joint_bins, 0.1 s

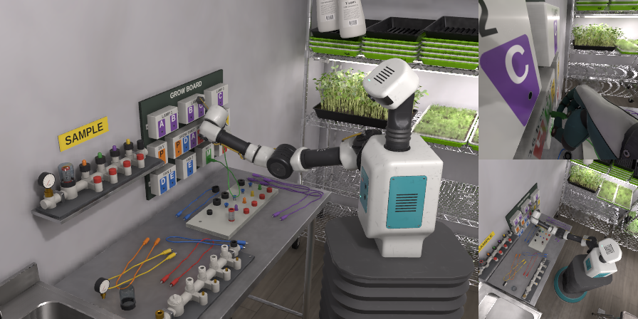R joints 61 33 47 -28 -86 112, 547 -682 219, 46 -36 -81, -62 -78 0, 0, tips 16 35 106, 19 56 108, 6 45 62, -10 44 56, -22 42 51. Torso joints 341. Base. Camera 412 1253 975, 1 -92 -40, -100 -1 0

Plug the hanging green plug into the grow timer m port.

128 128 128 128 128 128 1 128 129 126 128 127 128 128 128 128 128 128 128 128 128 128 128 128 128 128
